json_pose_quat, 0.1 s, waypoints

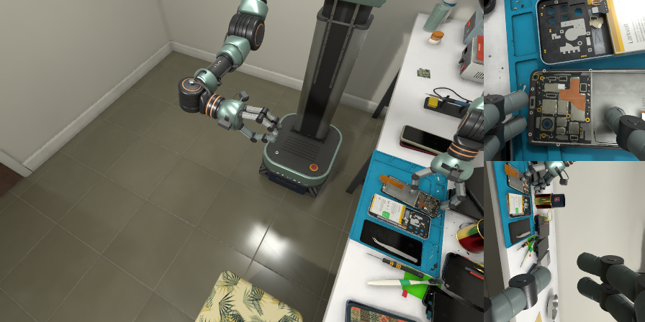R 611 9 1004, -5 98 -18, -2 18 98, 22, tips 0 -20 145, 12 19 146, -12 18 146. L 454 471 789, 44 6 -90, -17 -97 -15, 65, tips 0 43 145, 12 -38 146, -12 -40 146. Camera 982 143 1478, -47 -29 -84, -48 88 -4
{"right": {"position": [0.611, 0.009, 1.004], "rotation": [0.012, 0.021, -0.769, -0.638], "gripper": 0.022, "thumb": [0.000, -0.020, 0.145], "index": [0.012, 0.019, 0.146], "middle": [-0.012, 0.018, 0.146]}, "left": {"position": [0.454, 0.471, 0.789], "rotation": [0.055, -0.968, 0.099, -0.222], "gripper": 0.065, "thumb": [0.000, 0.043, 0.145], "index": [0.012, -0.038, 0.146], "middle": [-0.012, -0.040, 0.146]}}

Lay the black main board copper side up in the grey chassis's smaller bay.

{"right": {"position": [0.611, 0.009, 1.003], "gripper": 0.021, "thumb": [0.000, -0.019, 0.145], "index": [0.012, 0.020, 0.146], "middle": [-0.012, 0.019, 0.146]}, "left": {"position": [0.454, 0.471, 0.799], "rotation": [0.052, -0.969, 0.103, -0.218], "gripper": 0.069, "thumb": [0.000, 0.047, 0.146]}}
